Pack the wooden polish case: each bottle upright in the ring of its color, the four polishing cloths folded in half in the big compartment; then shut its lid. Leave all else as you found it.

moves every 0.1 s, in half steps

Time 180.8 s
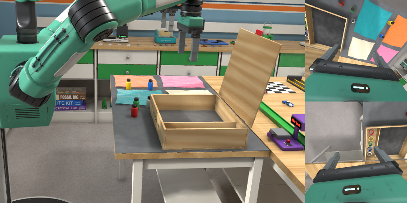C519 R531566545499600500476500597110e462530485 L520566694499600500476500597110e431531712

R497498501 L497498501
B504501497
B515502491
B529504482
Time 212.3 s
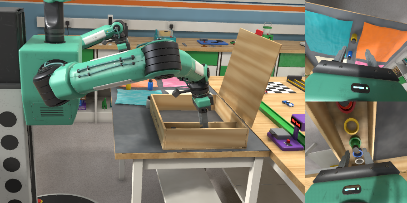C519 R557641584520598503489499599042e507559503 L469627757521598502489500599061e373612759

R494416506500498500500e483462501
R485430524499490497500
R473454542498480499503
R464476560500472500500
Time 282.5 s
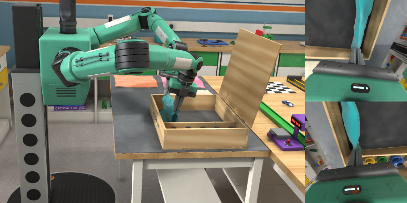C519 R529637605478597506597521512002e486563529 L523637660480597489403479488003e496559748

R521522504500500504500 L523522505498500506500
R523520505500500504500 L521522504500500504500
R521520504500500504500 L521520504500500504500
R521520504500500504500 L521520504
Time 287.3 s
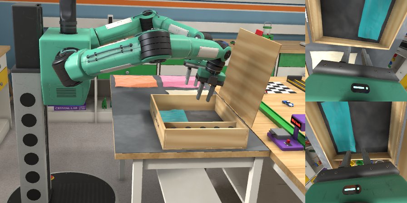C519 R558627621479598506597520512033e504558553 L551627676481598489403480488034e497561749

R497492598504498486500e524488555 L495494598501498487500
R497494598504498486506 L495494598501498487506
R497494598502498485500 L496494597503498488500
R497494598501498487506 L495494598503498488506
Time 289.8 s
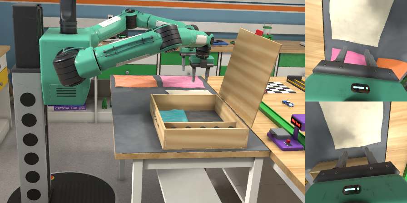C519 R566630699499600508599500515055e516562617 L558630754502600491401500485055e471565794

hold
hold
R499506497 L498506496
R499518494 L498518496
R500532493500498500500 L498530496500498500500
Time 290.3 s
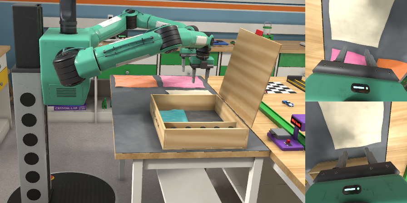C519 R566632699499600508599500515055e517563616 L558632754502600491401500485055e471566794

R500540493 L499540494
R500552493e507526504 L497552493500498500500
R501560491500498500500 L495560492500498500500
R501562491 L495564492
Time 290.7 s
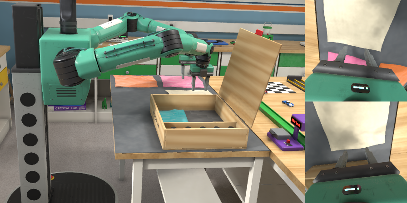C519 R567643698499600508599500516055e518568616 L558643753501600491401500484055e472570795

R500564493 L497562493
R499556494 L498556496e513522494
R498546496 L497546498
R498532496 L498532499
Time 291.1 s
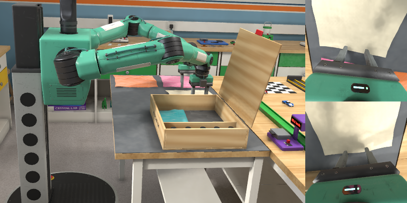C519 R567655697499600508599500516055e519574616 L557655753501600491401500484055e474575794

R497524498 L499522497
R498512499 L499510497
hold
hold
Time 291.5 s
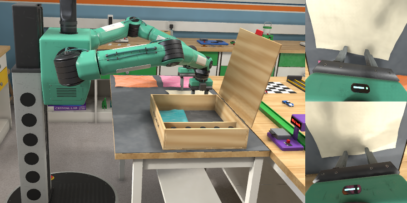C519 R567658697499600508599500516055e520576616 L558658753501600491401500484055e475576794

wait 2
L498498499
R498500499 L498500499
R498504499 L498504499
R498506499 L499504497
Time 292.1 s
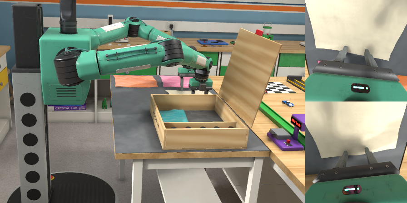C519 R567659697499600508599500516055e520576617 L558659753501600491401500484055e475577794

R499504497 L498504496
R497504498 L498504496
R497504498 L497504498
R498506499 L498504499
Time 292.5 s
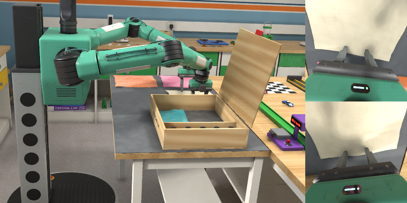C519 R567660697499600508599500516055e520577617 L557660752502600491401500484055e475577794

R498506499 L498506499
hold
R498506499502500501492 L499506497500498500492
hold
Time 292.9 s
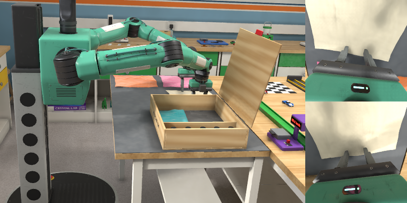C519 R567660697498600509599500516048e520577617 L557660752501600491401500483048e475577794

L498504499500500500500
hold
R498506499500500500496 L498506499500500500496
R498504499
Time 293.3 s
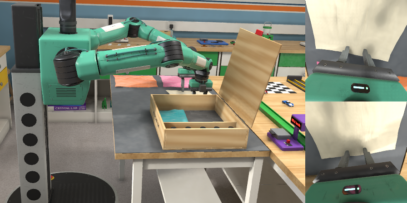C519 R567660697499600509599500516045e520578617 L557660752501600491401500483044e475577794

R498504499500498500493 L498504499500500500494
hold
R499504497500500500495 L498506499500500500494
hold
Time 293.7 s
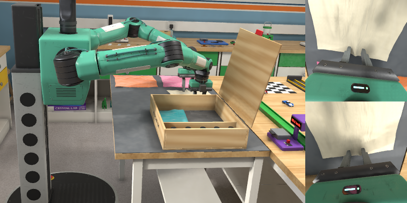C519 R567660697499600508599500517034e520578617 L557660752501600491401500483034e475577794

R498506499500500500494 L498504499500500500495
hold
R498504499500500500495 L498504499500500500494
L498506499
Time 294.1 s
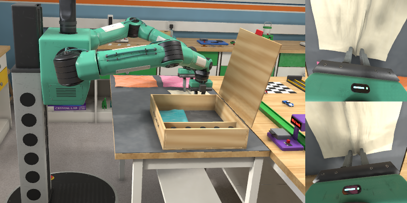C519 R567660697499600508599500517024e520578617 L557660752501600491401500483024e475578794

R499504497500500500494 L498506499500500500495
hold
R499506497500500500494 L498504499500500500493
hold
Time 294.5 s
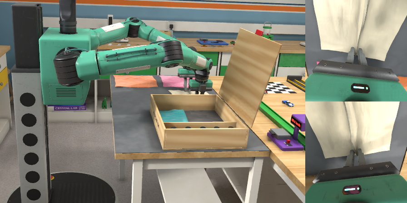C519 R567660697499600508599500517014e520578617 L557660752501600491401500483013e475578794

R497506498500500500493 L498506499500500500494
R497504498500500500493 L498506499500500500494
R499504497
hold
R499506497 L498504499500500500495
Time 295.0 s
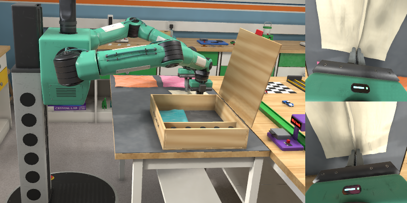C519 R567660697499600508599500517005e520577617 L558660752501600491401500483005e475578794

hold
hold
L497506498
R499504497
hold
hold
R499506497
L498504499
hold
R499504497 L497506498
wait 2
R499506497
hold
L498504499
R499504497
L497506498
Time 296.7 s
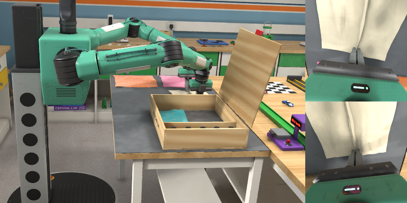C519 R567660697499600508599500517005e520578617 L558660752502600491401500483003e475578794

hold
R499506497
hold
hold
R499504497
hold
R499506497
L498504499
hold
R499504497 L497506498
hold
hold
R499506497
hold
L498504499
hold
R499504497 L497506498
hold
hold
R499506497
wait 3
R499504497
hold
hold
R499506497 L498504499
hold
L497506498
R499504497
hold
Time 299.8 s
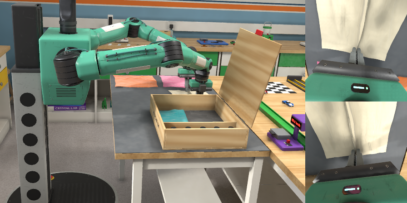C519 R567660697499600508599500517005e520578617 L558660752502600491401500483003e475578794

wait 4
R499496497 L497498498
R499486497 L497488498500502500500
R497472498502500501495 L499472497
R497460498 L498458496
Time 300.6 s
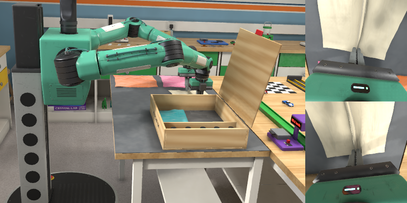C519 R567658697498600508599500517003e520576616 L558658752501600491401500484003e475577794

R497462498501500498500 L498462496
R498472499 L498474499
R498486499 L498486499
hold
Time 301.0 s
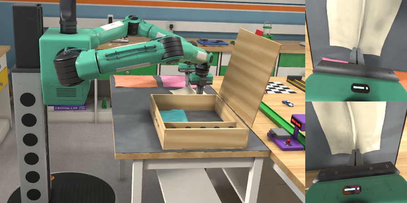C519 R567652697499600509599500517002e519573616 L558652752501600491401500484003e474574795

hold
L498498499
R499496497 L498496499
R499486497 L498486499
R497474498499500497500 L498474499501498498500
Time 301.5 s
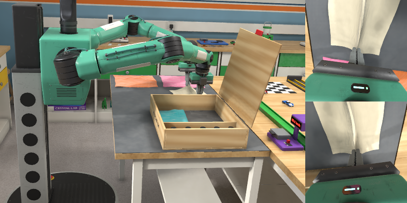C519 R567650697499600509599500517002e519573616 L558650752502600491401500484003e474574795

R497460498 L498460499502498497500
R498446496500500496500 L498446499503500495500
R499432497502500494500 L498432496502500494500
R499422497502500494500 L498420496502500494500e489466498
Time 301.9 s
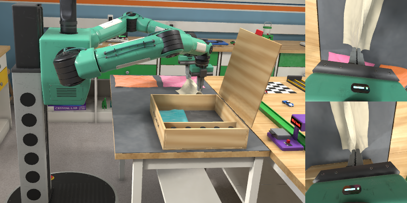C519 R567639697502600509599496517002e518566614 L558639752505600492402504483003e471570796

R497416498500500493500 L497416498502500494500e488464497
R497416498500500493500 L498416499502500494500e488466497
R497416498503500492500 L498416499502500494500e488470497
R499416497503500492500 L499416497503500492500e492470495
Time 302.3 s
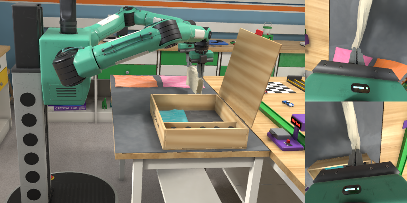C519 R567621697508599510598491517002e515557612 L558621752510599493402509483003e468562796

R500420493502500494500 L499418494503500492500e492472495
R500426488502500494500 L500424488503500492500e494472491
R503442473502500494500 L503442473500500493500e505478484
R504460453500500493500 L505460454502502494500e514482478
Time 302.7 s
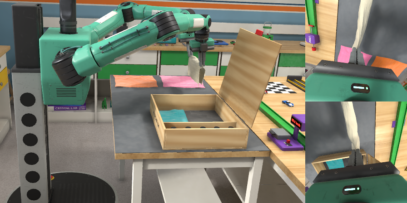C519 R567607694512599511598486517002e512549609 L558608749515599494402514483003e466556794

R507478433500500493500 L510478435502502494500e524486470
R509488423502502494500e494484435 L511488422502502494500e530488464
R509494418502502494500e493488429 L511494419502502494500e532490464
R509494418502502494500e493492429 L511496419502502494500e532490461
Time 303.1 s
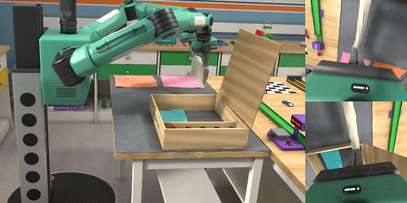C519 R569605678517598511597481516002e510545595 L561605733519598495403518485003e471552788

R508496420500502493500e492496431 L511498419500502493500e534490458
R509496418500502493500e491500433 L512496418500500493500
R509496418500502493500e488500433 L512494418500500493500
R509496418502502494500e485502434 L512496418502502494500
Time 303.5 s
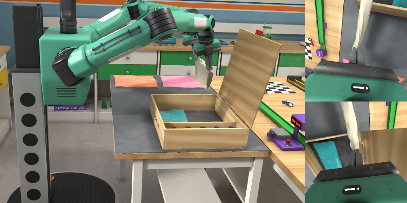C519 R571605661522597512596477514002e507544580 L563605716524597495404523486003e477549779

R511496419502502494500e483504437 L512496420502502494500
R511494419500502496500 L512496420500502493500
R509494418499502494500 L512494420501502491500
R508494420500502493500 L510494421503502492500
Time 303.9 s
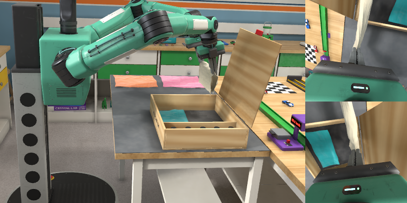C519 R574604644526596512595473513002e503545566 L566604699528596496405527487003e483548768

R508496420502502494500 L510496421502502494500
R510496421502502494500e477510443 L511496422500502493500
R510496421500502493500e475510446 L512496420500502493500
R510496421500502493500e475512449 L511496422500502493500
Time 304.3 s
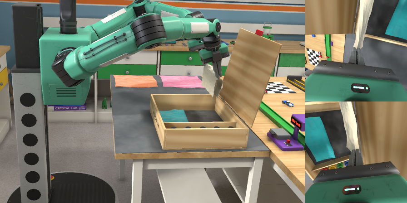C519 R576604627530594512594468511002e497546553 L569604682532595496406531489003e488546755

R510504424499500494500 L512504425
R514512429500500496500 L516514430500500496500
R517530442500502496500 L517532442500500496500
R518546457 L518546457500500496500e521522456
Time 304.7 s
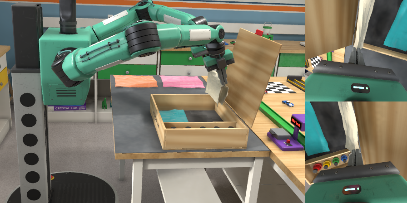C519 R579609613533594513593466511002e493551543 L573609668535594496407534489003e493549743

R512552477498500496500 L512552477499500494500
R508548491499500494500 L510548492499500494500
R506538499500500496500 L504538500500502496500
R503526502502500497500 L503526502
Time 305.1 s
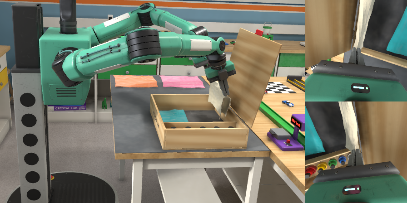C519 R581619610535593513592463511002e494556540 L575619666537593496407537490003e496552740

R502512501 L501514503501500498500
hold
L496498502
hold
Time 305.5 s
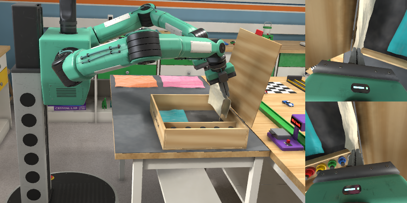C519 R581620610536592513592463511002e494557540 L575620666538593496408537490003e496553739

hold
hold
R498498503 L498498503
R497498505 L497498505
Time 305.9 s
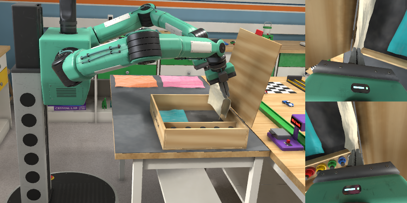C519 R581620611536592513592463511002e494557540 L575620666537593496408537490003e496553739

hold
R498496503
hold
hold
hold
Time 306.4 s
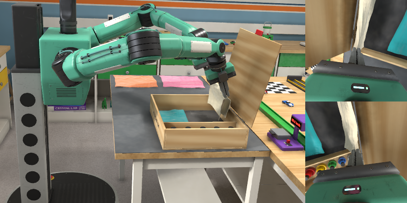C519 R581620611536592513592463511002e494557540 L575620666537593496408537490003e496553740

hold
hold
hold
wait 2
R501502503 L501502503498500499500
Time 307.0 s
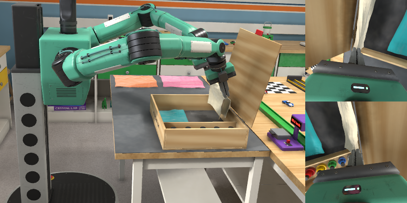C519 R581620611536592513592463511002e494557540 L575620666537593496408537490003e496553740

R503508502 L502506504
R506512502 L507512504498500499500
R508516503498500499500e510502514 L510516504
R510522504 L510522504
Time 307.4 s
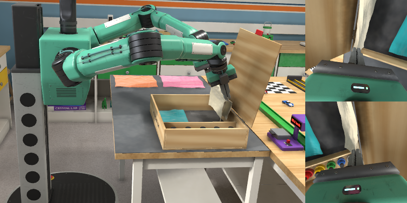C519 R583623611536593513592463511002e495557542 L577623666538592495408537489003e497555740

R511524505 L511526505
R505524503 L505524503
R496522500 L496522500
R482518498500500500500 L482520498
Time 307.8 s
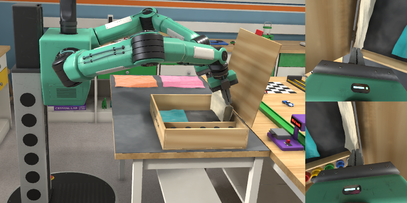C519 R584628611536593512592463511002e497559543 L578628667538592495408537489003e498558740

R475516498 L472518499
R469516500501500503500 L469516500499500502500
R468516499 L469516500500500504500
R469516497500500504500 L471518498500500504500e501502503
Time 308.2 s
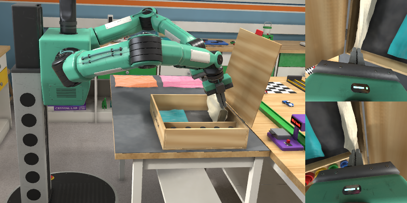C519 R579632611535593513593464511002e495561540 L573632666537593495407536489003e498558741

R469516497500500504500 L469518497500500504500e500498500
R471518498500500504500 L468516499500500504500
R471520498498500503500e499518490 L469518500500500504500
R473520497498500503500e500526488 L472520499500500504500
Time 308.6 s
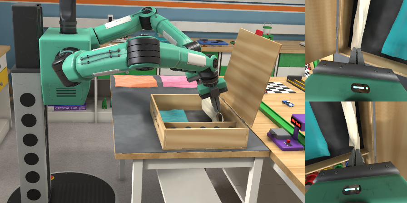C519 R573636610532594512594467511002e494562537 L567636665534594495406533489003e497558742

R473522497500500504500e503524492 L473524497500500504500
R473522497500500504500 L473524497500500504500
R473522497500500504500 L472522499500500504500
R474524500500500504500 L474522500500500504500
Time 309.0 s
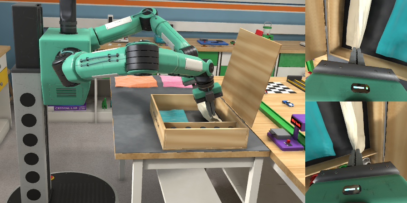C519 R568642609529595512595470511002e493566535 L561642665530595495405530489003e498559743

R475524498498500506500 L477524499500500504500
R475524498 L477526499500500504500
R478524498498500503500 L477526499
R479526499 L477526499499500502500
